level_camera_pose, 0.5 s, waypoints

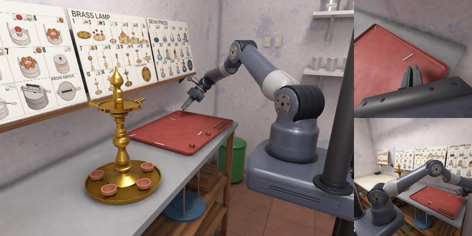R 39 364 1297, -67 70 -24, -34 -1 94, 5. Base. Camera 427, 0 31 95, 100 0 0
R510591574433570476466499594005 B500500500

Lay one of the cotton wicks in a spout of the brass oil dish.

R498570531441575472457500590000
